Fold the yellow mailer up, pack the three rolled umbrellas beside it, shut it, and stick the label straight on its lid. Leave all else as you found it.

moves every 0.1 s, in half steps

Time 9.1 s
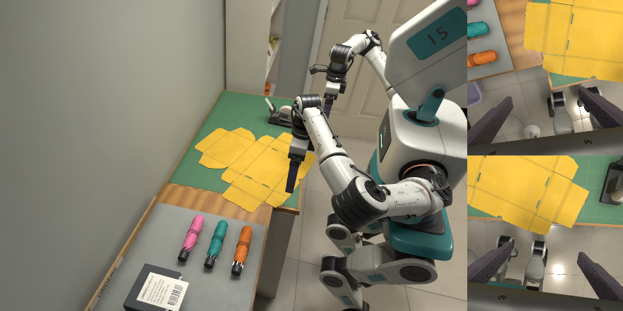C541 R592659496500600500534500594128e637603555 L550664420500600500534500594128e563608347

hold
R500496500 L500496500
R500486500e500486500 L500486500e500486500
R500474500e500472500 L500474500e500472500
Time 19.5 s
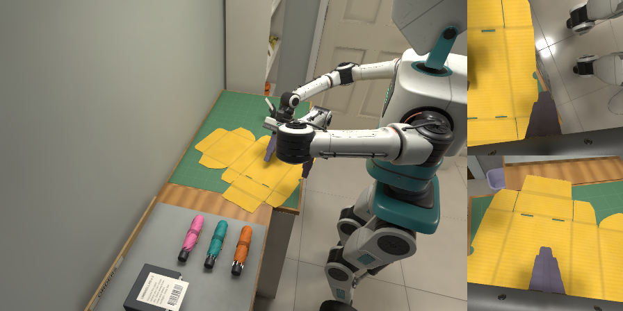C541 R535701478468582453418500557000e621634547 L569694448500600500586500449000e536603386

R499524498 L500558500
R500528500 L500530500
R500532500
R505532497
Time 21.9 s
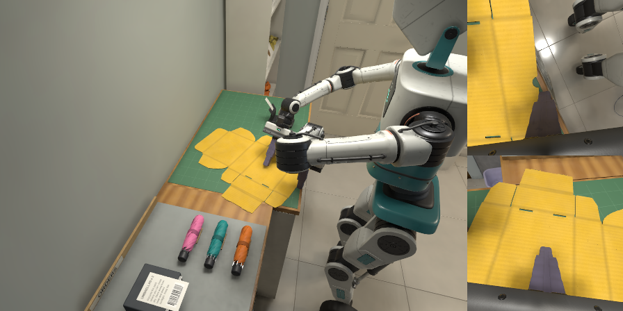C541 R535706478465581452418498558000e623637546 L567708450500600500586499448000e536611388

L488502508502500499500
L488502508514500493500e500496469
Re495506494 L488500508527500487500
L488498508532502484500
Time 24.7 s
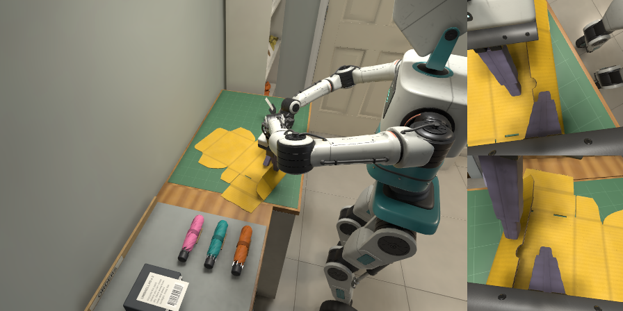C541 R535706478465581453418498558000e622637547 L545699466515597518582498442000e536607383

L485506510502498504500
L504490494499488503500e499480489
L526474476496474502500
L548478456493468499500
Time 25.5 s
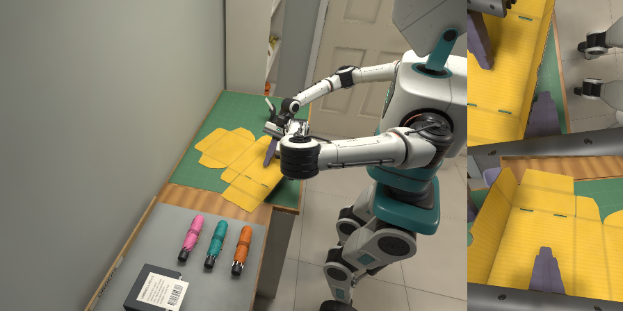C541 R535706478465581452418498558000e622637547 L557698451509599513597495475000e537603374

hold
L497502499499500498500
hold
L496502497499496498540
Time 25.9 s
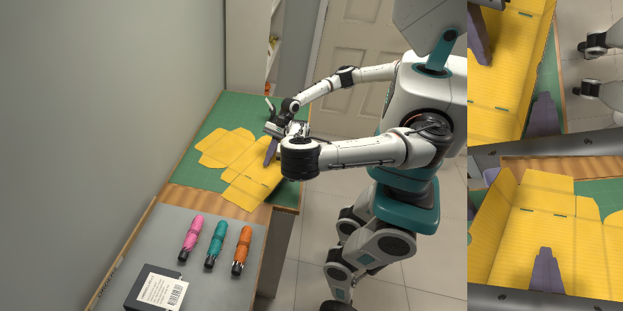C541 R535706478465581452418498558000e622637547 L558698450509599513597494478000e537603374

L488504486496478500540
L479508472492458502540e503494487
L473508464490448503540
L473508464489448501540
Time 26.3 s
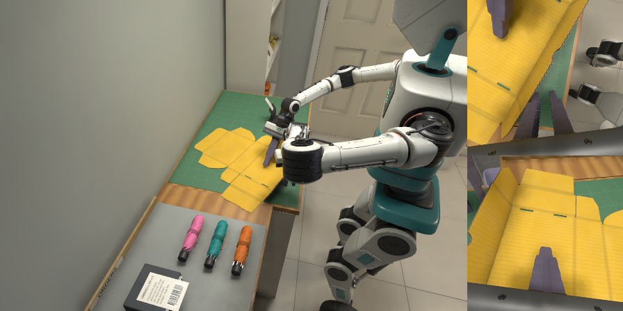C541 R535706478465581452418498558000e622637547 L554699444504600509599495511029e537602371

L476508465489448501537
L475508463490448503500
L475508463490448503500
L473508469489452501500e501494493
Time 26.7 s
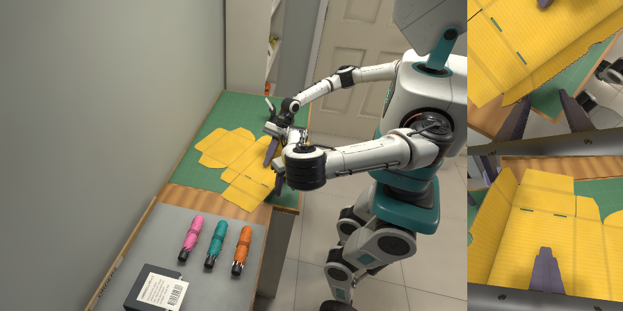C541 R535706478465581453418498558000e622637547 L549701436500600502587499549056e538603367

L462508496494478501500
L449508523497508499500
L451510531499530498500
L460508531500542500500
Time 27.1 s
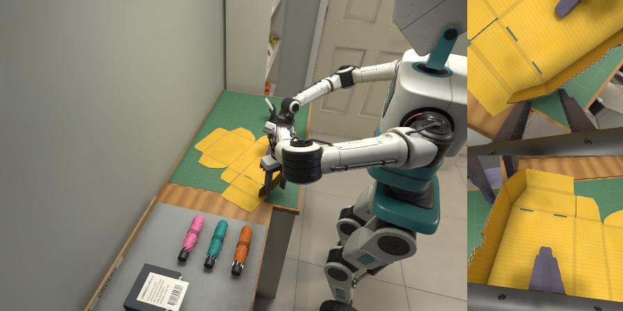C541 R535706478465581452418498558000e622637547 L539702440500600500591500541056e537603371

L474508529500552500500
L483508524500560500500
L491510522500564500500e496500524
L495510522503564501500e497498521
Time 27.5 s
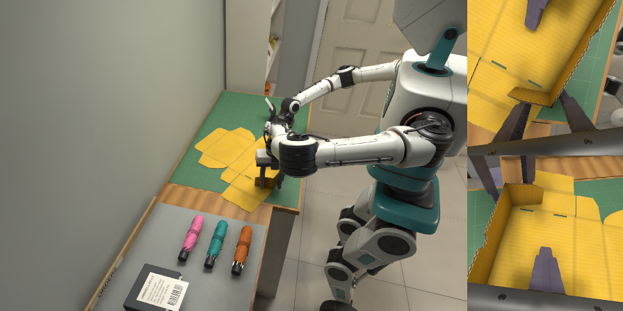C541 R535706478465581453418498558000e622637546 L537703445500600499600500497056e536604377

L502508521502564499500e497498521
L508508521500562500500
L514506520500556500500
L519506515500550500500
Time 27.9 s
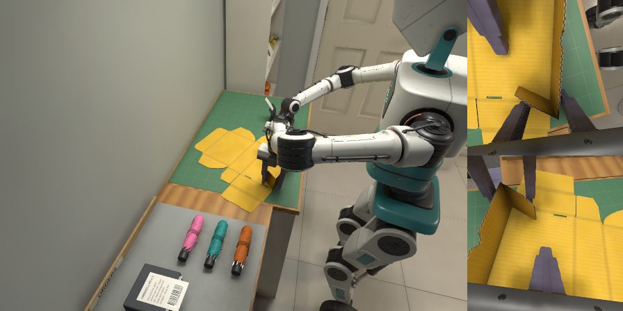C541 R535706478465581452418498558000e622637547 L539704449500600500588500453056e536604382

L517506507500534500500
L513504500500518500500
L506502499499508498500
hold
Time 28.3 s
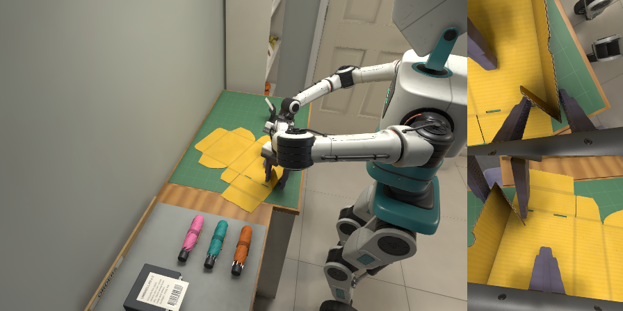C541 R535706478465581452418498558000e622637547 L542705450500600500581500442056e536604383

hold
L498502501502500499500
hold
L499502498500500500500
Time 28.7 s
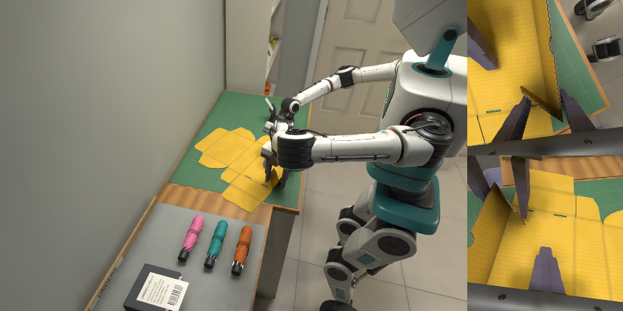C541 R535706478465581453418498558000e622637547 L542705450500600500581500442056e536604382

hold
L497504499
hold
L498502501499500498460
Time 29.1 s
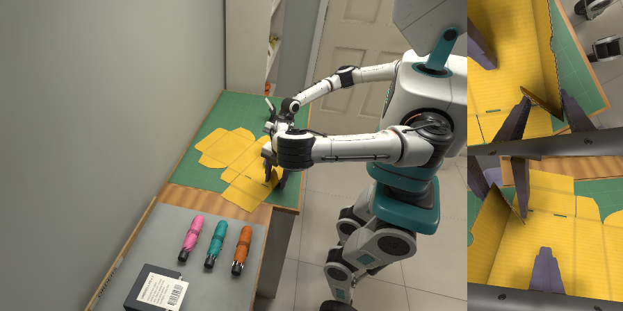C541 R535706478465581452418498558000e622637547 L542705450500600500581500442056e536604382

L498502501499500498460
L498502501500500500460
L498502501500500500460
L497502499500500500471
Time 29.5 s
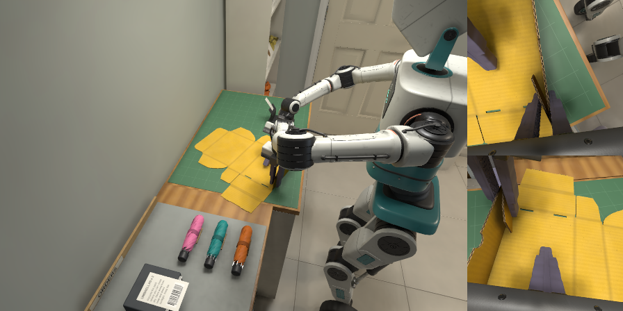C541 R535706478465581452418498558000e622637547 L542705450500600500581500442016e536604383

hold
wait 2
L498506501
L498510501
L497516499
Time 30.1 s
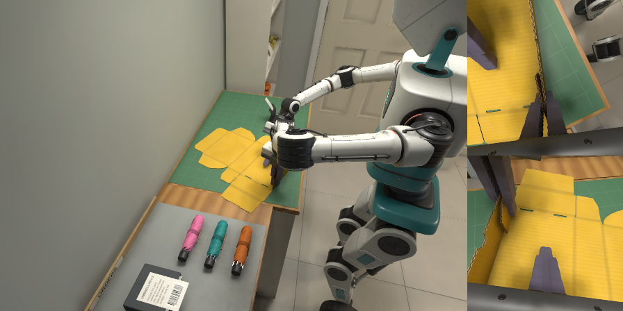C541 R535706478465581453418498558000e622637547 L542705450499600500582500442007e536604383

L497520499
L497522499
hold
hold
R526508512504500491500
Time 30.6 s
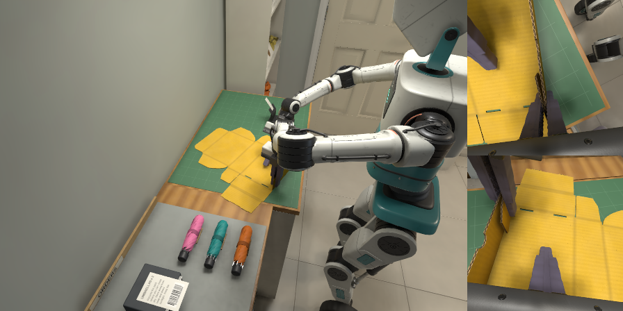C541 R535706478465581453418498558000e622637546 L542705450500600500582500442007e536604383

R542476531509500487500
R546442547512500488500
R546424548511500490500
R563438547514500488500
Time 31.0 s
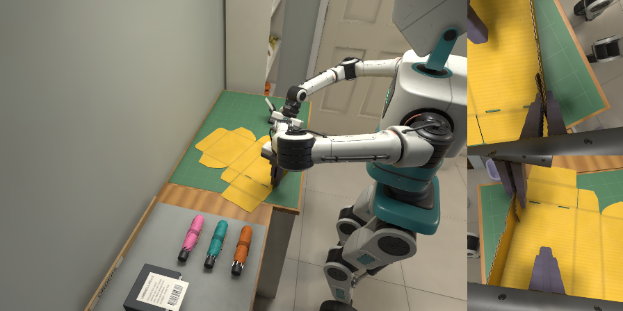C541 R545696486471586459418500558000e627629555 L542705450500600500581500442007e536604383

R581452547519500484500e530446539 L497522499
R592462546521500483500e533448535
R595468542521500483500
R597478534519500484500
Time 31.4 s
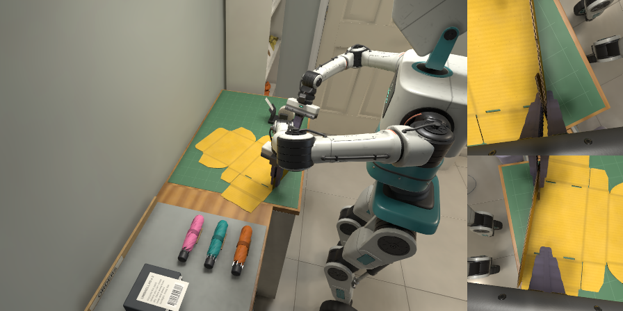C541 R565686496480594473419499558000e635619563 L542705450500600500581500442007e536604383

R598492523515500486500
R590520502511500490500
R572548487
R541570488
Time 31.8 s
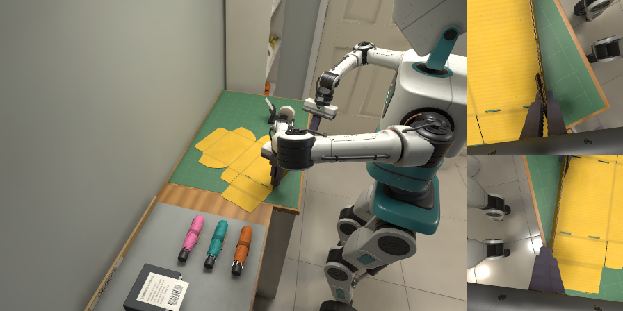C541 R584690497486597481419500558000e643619566 L542705450500600500581500442007e536604383

R507576501
R474552520e496514496
R451524536e487496497
R437506536
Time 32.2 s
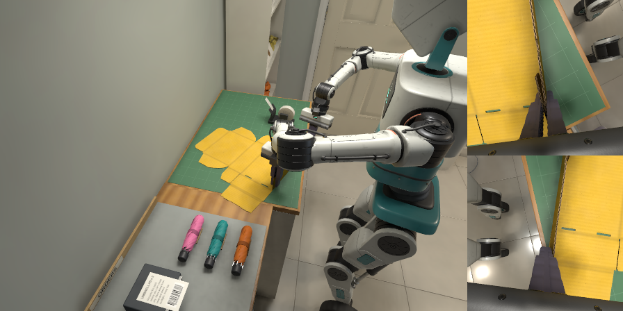C541 R582701499486597480419500558000e643623565 L542705450500600500581500442007e536604383

R433502522
R427500501
R428500480
R439502463
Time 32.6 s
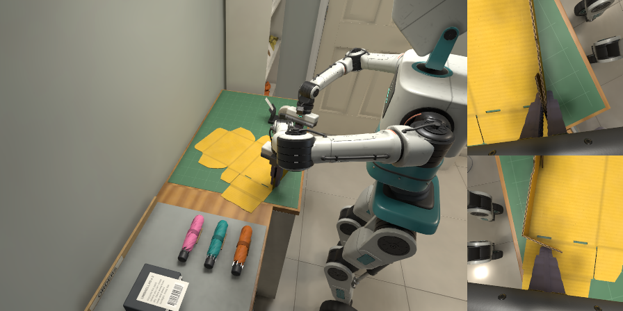C541 R565702501487597480419501558000e632623560 L542705450500600500582500442007e536604383

R456502452
R473502446
R487502446
R501502453
